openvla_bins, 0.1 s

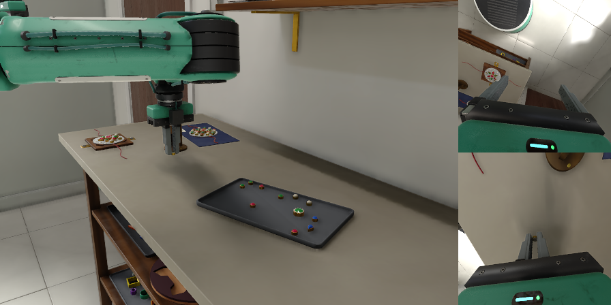R -151 -8 1033, 0 95 31, 83 -17 53, 11. L -663 -343 1213, 0 95 32, -74 -21 64, 110. Base. Camera 1174, 0 -95 -32

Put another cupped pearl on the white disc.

114 124 140 128 128 128 21 128 128 128 128 128 128 255 128 128 128
